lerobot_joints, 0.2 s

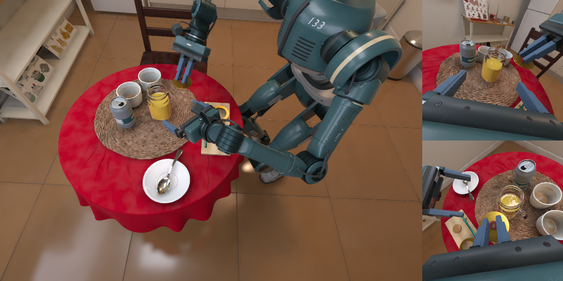R joints 95 37 -90 113 -112 61 46, 502 -28 172, 50 40 -77, 61 -79 -1, 16. L joints 33 28 -18 100 -98 66 -38, 539 94 145, 37 -85 -37, -91 -41 1, 110. Torso joints 259. Base. Camera 637 530 706, -23 -48 -85, -94 35 5
{"right_j1.pos": 94.9, "right_j2.pos": 36.7, "right_j3.pos": -90.4, "right_j4.pos": 113.4, "right_j5.pos": -112.4, "right_j6.pos": 60.7, "right_j7.pos": 46.3, "right_grip.pos": 14, "left_j1.pos": 32.5, "left_j2.pos": 28.0, "left_j3.pos": -18.1, "left_j4.pos": 100.2, "left_j5.pos": -97.9, "left_j6.pos": 66.4, "left_j7.pos": -38.0, "left_grip.pos": 100, "t1.pos": 259.4, "forward.pos": 0.0, "left.pos": 0.0, "turn_left.pos": 0.0}

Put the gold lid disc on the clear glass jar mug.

{"right_j1.pos": 95.4, "right_j2.pos": 40.0, "right_j3.pos": -89.1, "right_j4.pos": 108.6, "right_j5.pos": -107.3, "right_j6.pos": 59.6, "right_j7.pos": 38.1, "right_grip.pos": 7, "left_j1.pos": 34.3, "left_j2.pos": 20.7, "left_j3.pos": -21.3, "left_j4.pos": 90.9, "left_j5.pos": -96.0, "left_j6.pos": 62.5, "left_j7.pos": -48.5, "left_grip.pos": 100, "t1.pos": 259.4, "forward.pos": 0.0, "left.pos": 0.2, "turn_left.pos": 0.0}
